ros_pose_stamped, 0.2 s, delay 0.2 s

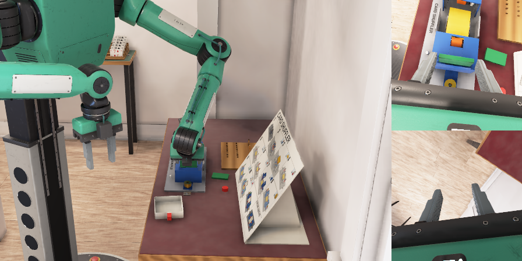R 416 -295 331, 1 1 -100, 41 91 1, 50. L 400 194 101, -30 64 -71, 90 43 0, 66. Base. Camera 1129 -1153 902, -42 81 -41, 89 46 0
right_pose: {position: {x: 0.4156, y: -0.2946, z: 0.3306}, orientation: {x: 0.210, y: 0.978, z: 0.005, w: 0.001}}
right_gripper: {position: 0.0498}
left_pose: {position: {x: 0.3996, y: 0.1939, z: 0.1005}, orientation: {x: -0.493, y: -0.781, z: -0.206, w: 0.323}}
left_gripper: {position: 0.0656}
base: {forward: 0.0000, left: 0.0000, turn_left: 0.000}

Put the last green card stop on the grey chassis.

right_pose: {position: {x: 0.4159, y: -0.2949, z: 0.3304}, orientation: {x: 0.210, y: 0.978, z: 0.005, w: 0.002}}
left_pose: {position: {x: 0.4216, y: 0.2215, z: 0.1491}, orientation: {x: -0.532, y: -0.814, z: -0.109, w: 0.203}}
left_gripper: {position: 0.0736}
base: {forward: -0.0001, left: 0.0001, turn_left: 0.000}
